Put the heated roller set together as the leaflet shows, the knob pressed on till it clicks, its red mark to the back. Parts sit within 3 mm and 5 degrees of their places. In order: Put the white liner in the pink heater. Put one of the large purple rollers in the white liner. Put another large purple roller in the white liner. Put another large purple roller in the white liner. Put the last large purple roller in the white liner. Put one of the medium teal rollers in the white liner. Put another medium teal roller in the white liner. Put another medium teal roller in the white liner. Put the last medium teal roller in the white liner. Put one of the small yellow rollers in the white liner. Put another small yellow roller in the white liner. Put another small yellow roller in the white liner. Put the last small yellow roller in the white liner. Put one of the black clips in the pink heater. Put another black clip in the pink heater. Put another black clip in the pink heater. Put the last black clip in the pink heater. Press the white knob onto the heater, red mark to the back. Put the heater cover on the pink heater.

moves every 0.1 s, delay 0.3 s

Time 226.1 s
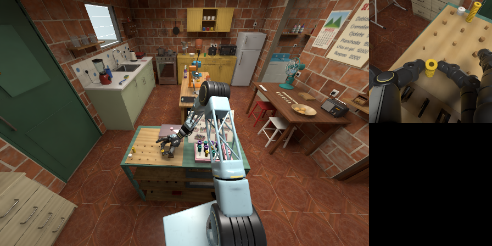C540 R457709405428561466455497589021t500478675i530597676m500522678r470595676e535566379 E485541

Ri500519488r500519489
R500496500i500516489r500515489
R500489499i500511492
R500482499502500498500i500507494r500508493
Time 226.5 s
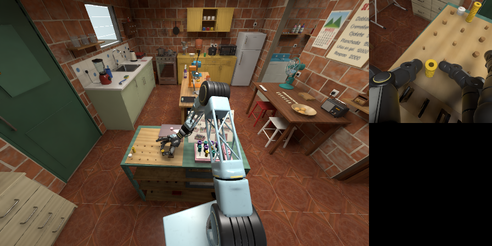C540 R457709405428561466455497589031t500472675i530610668m500527678r470610669e535566379 E485541

R499478499505500493500
R498479499506500488500r500504497
R498486499507500487500i500504496
R498492500507500489500
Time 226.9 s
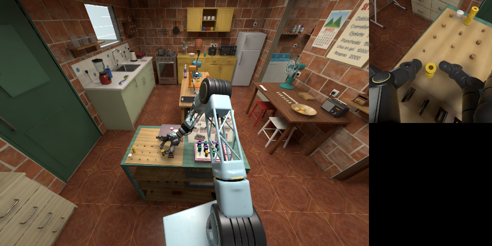C540 R457703405430563467455496589033t500471675i530623659m500527678r470622659e535562377 E485541

R499496500505500491500
R498497500503500493500
R499499500503500495500
R500499500503500496500
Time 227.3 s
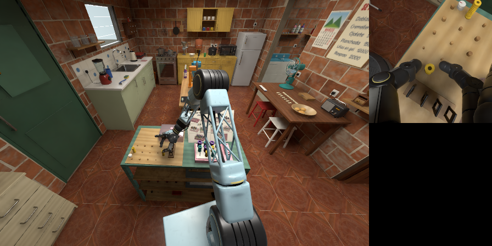C540 R457698405441577474455495589033t500471675i530622660m500527678r470625657e526549366 E485541

R500499499503500495500
R498499499504499493500
R498499499505500490500
R498499498507500488500
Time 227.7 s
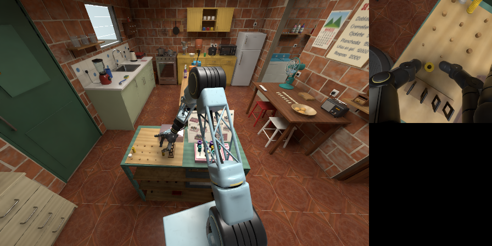C540 R457698405447582478455495589033t500471675i530622660m500527678r470625657e522545362 E485541

R498498499509500486500
R497498499509501485500
R497498498509501485500e464490471
R498498499509501486500
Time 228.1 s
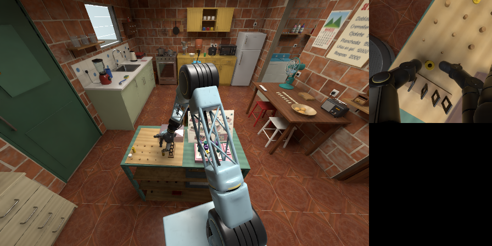C540 R457698405460591485454494588033t500471675i530622660m500527678r470625657e513541356 E485541

R498498500507501488500e469496477
R498499500505500491500
R499500500504500493500
R499500499504500494500
